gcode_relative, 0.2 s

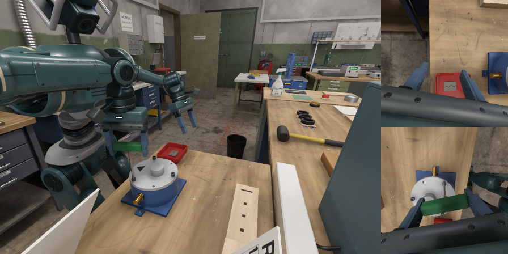R 311 -236 185, 0 -1 -100, -100 -10 0, 79. L 429 65 133, 37 -17 -91, -41 -91 0, 66. Base. Camera 545 -623 443, -15 90 -40, 99 16 0

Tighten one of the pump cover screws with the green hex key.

T1 G91 G1 X0.0 Y0.0 Z0.0 A0.0 B0.0 C0.0 S69.6
